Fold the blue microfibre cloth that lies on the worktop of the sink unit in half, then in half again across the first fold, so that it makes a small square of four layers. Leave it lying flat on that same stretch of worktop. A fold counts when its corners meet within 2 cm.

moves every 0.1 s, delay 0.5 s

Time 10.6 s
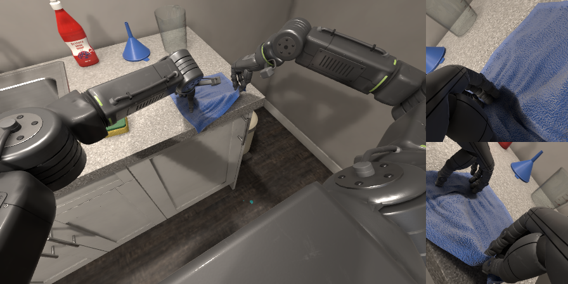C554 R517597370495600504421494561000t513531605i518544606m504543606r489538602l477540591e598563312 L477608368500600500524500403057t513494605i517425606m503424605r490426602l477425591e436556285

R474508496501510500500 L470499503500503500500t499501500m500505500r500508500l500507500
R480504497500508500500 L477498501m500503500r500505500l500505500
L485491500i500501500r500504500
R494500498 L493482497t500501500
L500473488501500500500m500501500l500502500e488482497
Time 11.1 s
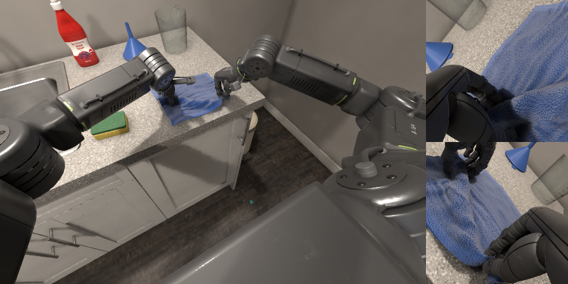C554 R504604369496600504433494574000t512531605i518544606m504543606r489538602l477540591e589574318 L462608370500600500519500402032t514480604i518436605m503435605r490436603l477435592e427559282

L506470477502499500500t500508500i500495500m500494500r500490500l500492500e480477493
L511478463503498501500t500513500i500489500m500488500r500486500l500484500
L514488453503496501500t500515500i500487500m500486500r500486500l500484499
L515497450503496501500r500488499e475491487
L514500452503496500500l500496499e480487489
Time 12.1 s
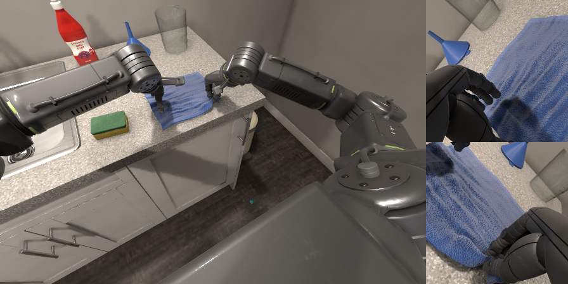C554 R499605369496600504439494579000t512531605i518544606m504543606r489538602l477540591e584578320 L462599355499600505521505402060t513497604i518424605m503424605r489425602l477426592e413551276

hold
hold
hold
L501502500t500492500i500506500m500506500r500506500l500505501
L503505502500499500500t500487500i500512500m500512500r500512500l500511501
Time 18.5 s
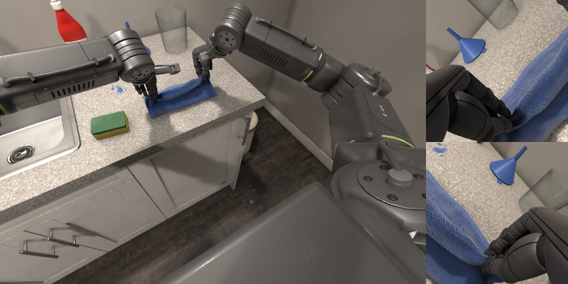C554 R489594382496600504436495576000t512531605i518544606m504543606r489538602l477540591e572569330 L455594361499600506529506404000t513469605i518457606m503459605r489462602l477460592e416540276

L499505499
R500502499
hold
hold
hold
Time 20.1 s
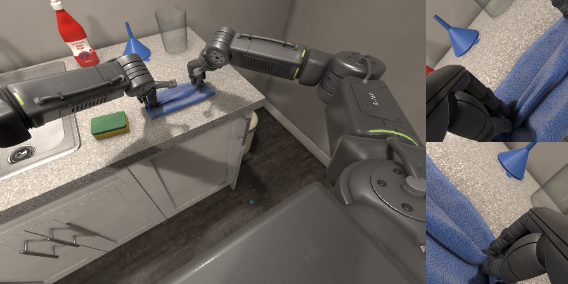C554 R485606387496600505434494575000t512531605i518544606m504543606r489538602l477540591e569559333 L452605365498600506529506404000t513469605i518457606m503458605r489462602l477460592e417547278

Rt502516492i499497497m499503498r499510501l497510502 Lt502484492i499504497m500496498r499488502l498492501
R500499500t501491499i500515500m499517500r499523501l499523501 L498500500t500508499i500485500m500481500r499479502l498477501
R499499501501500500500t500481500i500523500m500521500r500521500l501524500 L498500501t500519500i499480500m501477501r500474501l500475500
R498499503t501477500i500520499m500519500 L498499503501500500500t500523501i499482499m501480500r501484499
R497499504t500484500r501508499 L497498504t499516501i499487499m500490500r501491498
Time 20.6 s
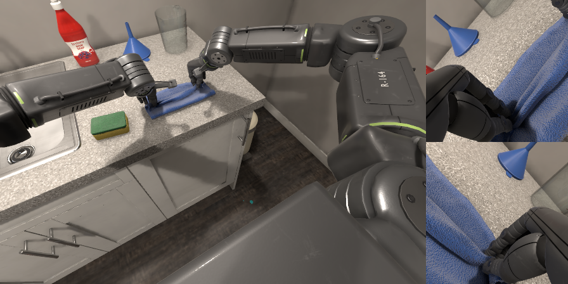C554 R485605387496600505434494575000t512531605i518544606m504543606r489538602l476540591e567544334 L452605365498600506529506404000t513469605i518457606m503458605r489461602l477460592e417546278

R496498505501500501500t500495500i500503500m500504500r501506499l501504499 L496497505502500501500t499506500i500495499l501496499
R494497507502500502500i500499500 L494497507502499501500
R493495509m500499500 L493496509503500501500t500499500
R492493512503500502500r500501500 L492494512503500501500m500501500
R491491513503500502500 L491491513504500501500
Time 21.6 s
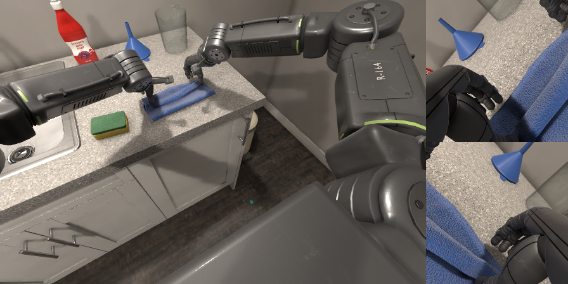C554 R482604393493599508435490575040t513513604i518565605m503566605r490566602l477568592e563542335 L449604371497599510529510405040t513487604i518434605m503434605r489434602l477432592e419547279

R499481500502481500500 L487463468499500499500e468483482
R500483498502478499500 L482469455498500499500
R501484496502476499500 L477475447497500499500e455479467
R504485496502476499500 L475480443e456480464
R506485496502476500500 L474483443497500499500e459482462
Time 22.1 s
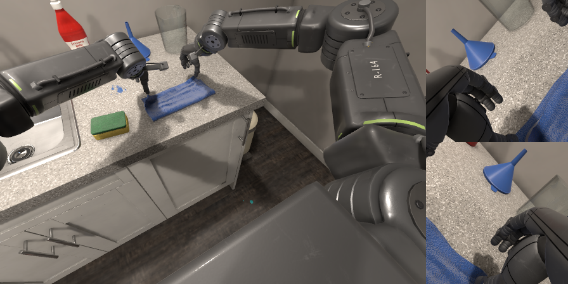C554 R480597397491599509430487570040t513513604i518565605m503566605r490566602l477568592e561541335 L446594373496599512529513405040t513487604i518434605m503435605r489434602l477432592e418544278

R507487495502476500500 L476484444497500499500e462484460
R508487495502475500500 L477485448497500499500
R509488495502475499500 L480487454497500499500
R509490496502475499500 L483490461
R510493497502476499500 L486492469497500500500
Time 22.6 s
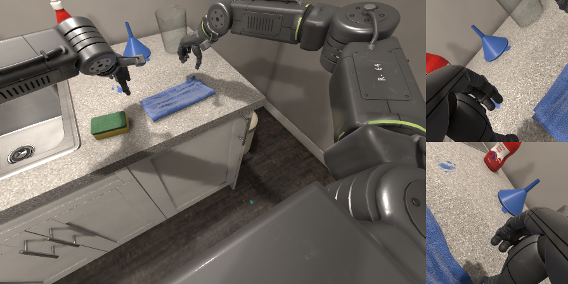C554 R481591397490599509412487545040t513513604i518565605m503566605r490566602l477568592e563544335 L438584355497599510529510405040t513487604i518434605m503435605r489434602l477432592e401536266

R508498499502476499500 L490494478
R505504502502476499500
R502509504502476499500e466505506 L498498493
R499511505502477499500e459504507
R498510504502479499500
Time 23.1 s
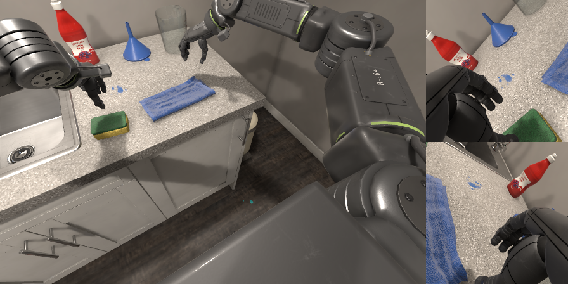C554 R484586396488599507402487513040t513513604i518565605m503566605r490566602l477568592e562547336 L430579338498600508529508405040t513487604i518434605m503435605r489434602l477432592e390533252

R497508503501481500500
R495512498499483499500e450502501 Le501501501
R496511496499486499500e452494499 Le501502501
R499504499502491499500e462489499
R501496502e476490497
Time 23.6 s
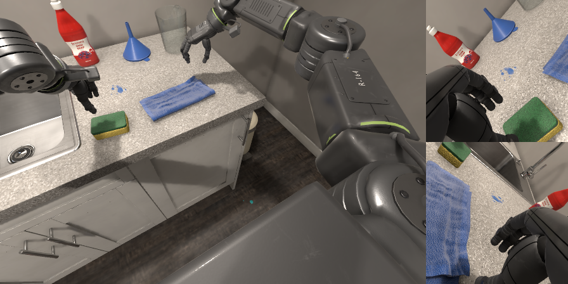C554 R486590397487599505402488482040t513513604i518565605m503566605r490566602l477568592e551550338 L429578335498600506529506405040t513487604i518434605m503435605r489434602l477432592e389532250

Re487496498
hold
hold
hold
R503507491500497500500
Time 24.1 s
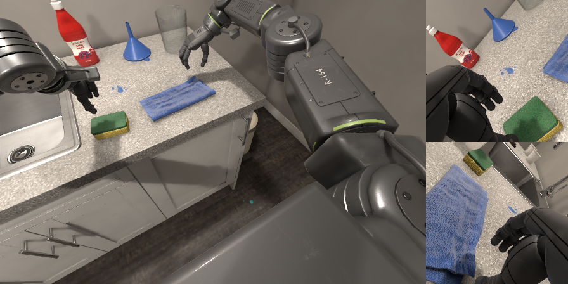C554 R485593398487599503407489465040t513513604i518565605m503566605r490566602l477568592e536547338 L429578335498600506529506405040t513487604i518434605m503435605r489434602l477432592e389532250

R506516485500493501500
R509525478501489501500
R510530476501487501500e525512501
R508532480501489500500e518518501
R506530486501492500500e509523500 Le500502501
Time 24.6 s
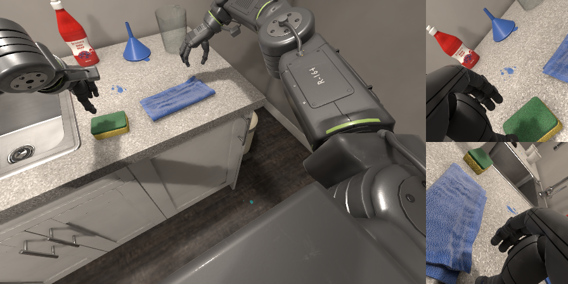C554 R485592398487599504407489464040t513513604i518565605m503566605r490566602l477568592e535547338 L429578335498600506529506405040t513487604i518434605m503435605r489434602l477432592e389532250

R503526492
R501519495
R501512497
hold
hold
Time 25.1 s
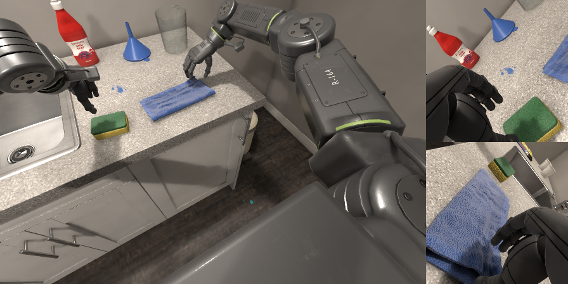C554 R487604391485599503413489451040t513513604i518565605m503566605r490566602l477568592e544551338 L429578335498600506529506405040t513487604i518434605m503435605r489434602l477432592e389532250

hold
hold
R500503498t501501500m500499500r500499500l500499500
Rt501505500i500495500m500495500r500495500l500495500
hold
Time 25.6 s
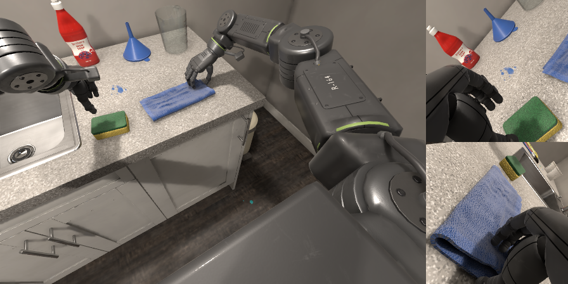C554 R488608391485599504414489450040t512513604i518565605m503565605r490566602l477568592e545554339 L429578335498600506529506405040t513487604i518434605m503435605r489434602l477432592e389532251

Rm500495500r500495500l500495500
Ri500496500m500495500r500495500l500495500
Rt501505500i500496500m500495500r500495500l500495500
Ri500496500m500495500r500495500l500495500
Rt501505500i500496500m500495500r500495500l500495500
Rt501505500i500496500m500495500r500495500l500495500
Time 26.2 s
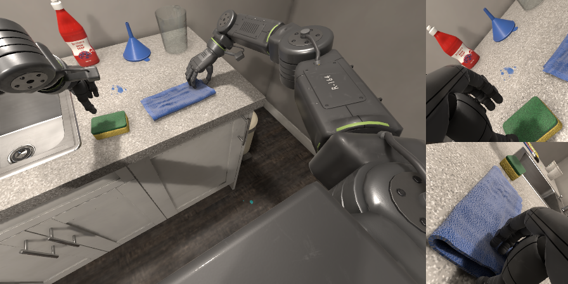C554 R488608391486599504414490450035t512514604i518562605m503561605r490561602l477563592e545554339 L429578335498600506529506405040t513487604i518434605m503435605r489434602l477432592e389532250

Rt501506500i500496500m500495500r500495500l500495500
Rt501506500i500496500m500495500r500495500l500495500
Rt501506500i500496500m500494500r500495500l500495500
Rt501506500i500496500m500494500r500495500l500495500
Rt501506500i500495500m500494500r500495500l501495500
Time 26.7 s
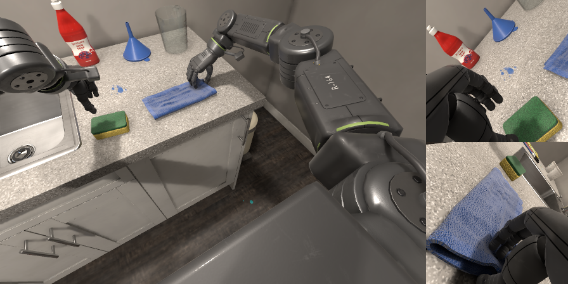C554 R488608391485599504414489450027t512516604i518557605m503555605r490554602l476556592e545554339 L429578335498600506529506405040t513487604i518434605m503435605r489434602l477432592e389532250

Rt500507500i500495500m500494500r500495500l501495500
Rt500506500i500495500m500494499r500495500l500495500
Rt500506500i500495500m500494499r500495500l500495500
Rt500507500i500495500m500493499r500495500l500495500
Rt500508499i500494499m500499499
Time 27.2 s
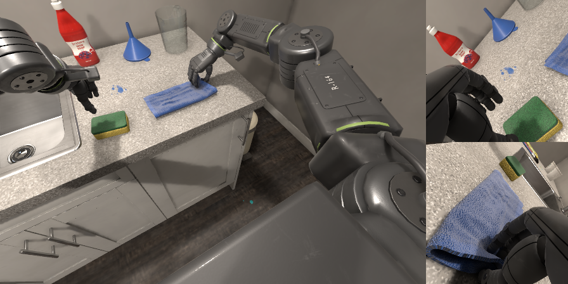C554 R488608391485599504414489450015t512522605i517551605m503548606r490547602l476548592e545554339 L429578335498600506529506405040t513487604i518434605m503435605r489434602l477432592e389532250

Rt500506499i500493499
R501503500t501515496i500493498m501494498
R500495499t503528488i499485494m501489496
R497485497t506540477i498479488m501486493
R494475495t506542475i498478488m502485492
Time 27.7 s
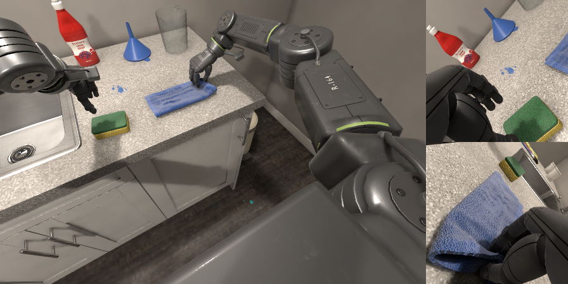C554 R488608391485599504414489449006t512527606i517546606m503544607r490540603l477541592e545554339 L429578335498600506529506405040t513487604i518434605m503435605r489434602l477432592e389532251

R492469493
R492473492
hold
hold
hold
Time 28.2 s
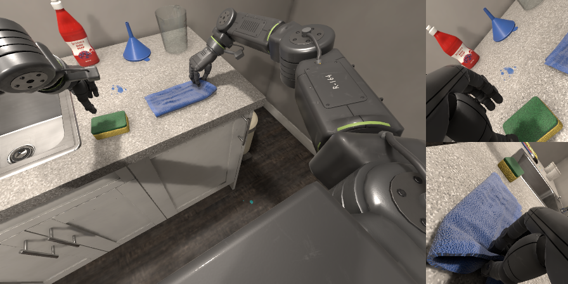C554 R487605390485599503414489450002t513530605i518544606m504544607r490539603l477540592e546552338 L429578335498600506529506405040t513487604i518434605m503435605r489434602l477432592e389532250

hold
hold
R494488495
R487478491
R474471485500501500500
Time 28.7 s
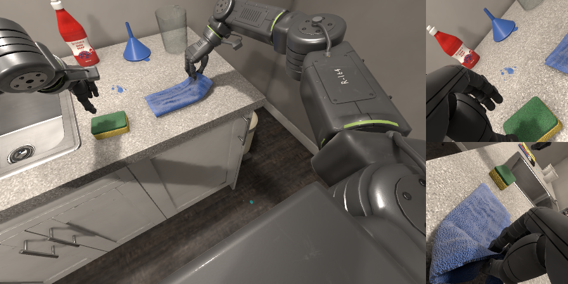C554 R485598389485599503414489450002t513530605i518545606m502544607r490539603l477540592e547549338 L429578335498600506529506405040t513487604i518434605m503435605r489434602l477432592e389532250

R464472479499501500500
R455481474e482487500
R450493471
R450507471i498477488
R453519473499501500500
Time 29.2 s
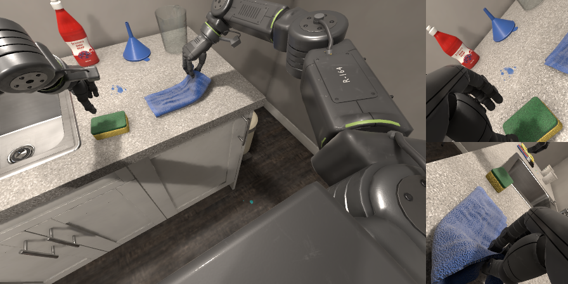C554 R482594387485599504414489450002t513530605i518545606m502544607r490539603l477540592e547546338 L429578335498600506529506405040t513487604i518434605m503435605r489434602l477432592e389532250

R461527477
R470530482e482522500
R479529487e486524500
R487524491e490521500
R493515495e493514500
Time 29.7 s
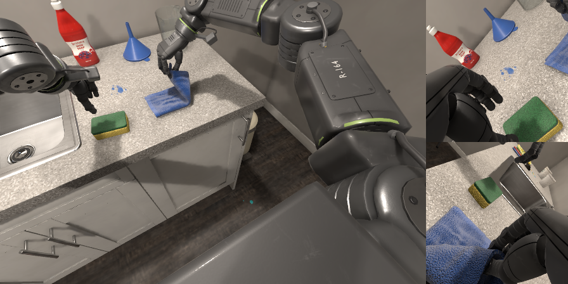C554 R463592377486599503414489451002t512530605i518545606m502544607r490539603l477540592e540544338 L429578335498600506529506405040t513487604i518434605m503435605r489434602l477432592e389532250

R497507497e495507499
Re495504500 L500499499
hold
hold
hold
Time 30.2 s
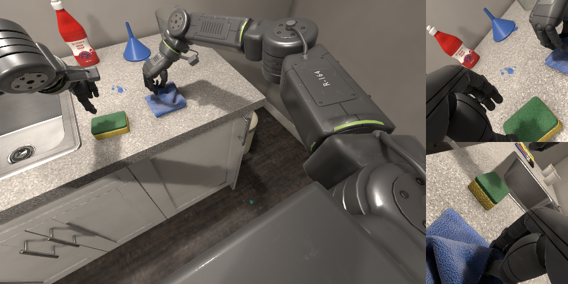C554 R454602373486599502413489451002t512530605i518545606m502544607r490539603l477540592e535551338 L429578335498600506529506405040t513487604i518434605m503435605r489434602l477432592e389532250

Rt505536479i498481490m503488493r499502500l499502500
Rt502517492i500496497m501501497r499510501l498509501
Rt500492499i500515500m502516499r499525502l499522501
Rt500482500i499517500m502520500r499525501l500523500
Rt500478500i499520499m502517499r501515499
Rt500485500i499512499m502511499r501507498l501508499
Rt500495500i500505499m501504499l501505499
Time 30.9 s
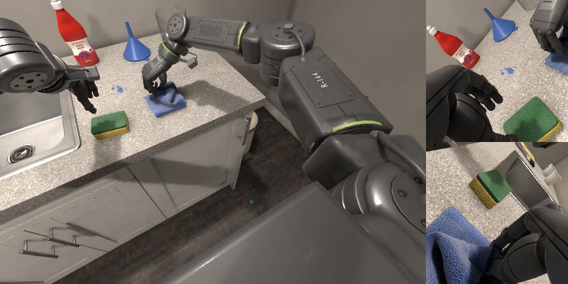C554 R454603373486599502413489451002t513531605i519546606m501544606r489541603l476542592e535551338 L429578335498600506529506405040t513487604i518434605m503435605r489434602l477432592e389532250

hold
Ri500499500
hold
hold
hold
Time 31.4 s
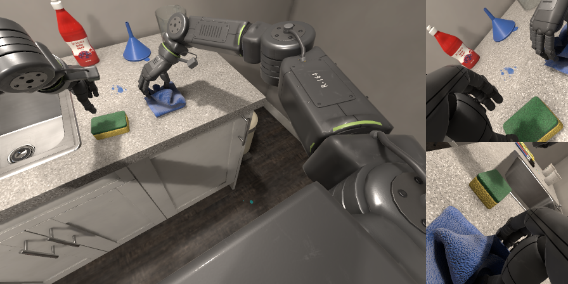C554 R454603373486599502413489451042t513512604i517567605m504566605r489565603l476566592e535551338 L429578335498600506529506405040t513487604i518434605m503435605r489434602l477432592e389532250

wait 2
R500494498
R497484496
R497469496500502500500
R500456496500504500500
R511449499500507500500
R526448502500510500500
R539451506500511500500e540474497
R545455508500512500500e542474495
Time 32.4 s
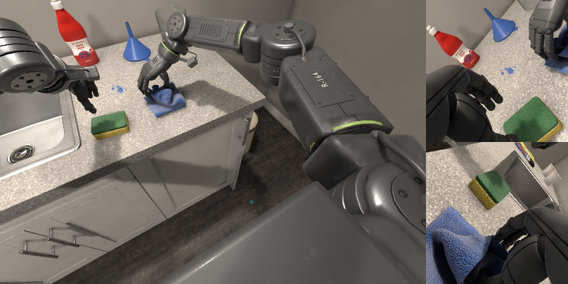C554 R454600372486599502413489451041t513513604i517566605m504566605r489566602l477568591e535550338 L429578335498600506529506405040t513487604i518434605m503435605r489434602l477432592e389532250

R545460508500512500500
R540465507500511500500
R534471505500509500500
R527477504500507500500
R519484503500505500500
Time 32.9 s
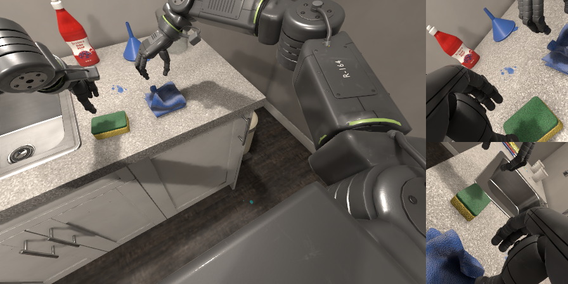C554 R461582373486599504409489461041t513513604i517566605m504566605r489566602l477568591e548539337 L429578335498600506529506405040t513487604i518434605m503435605r489434602l477432592e389532250

R511490501
hold
hold
hold
hold
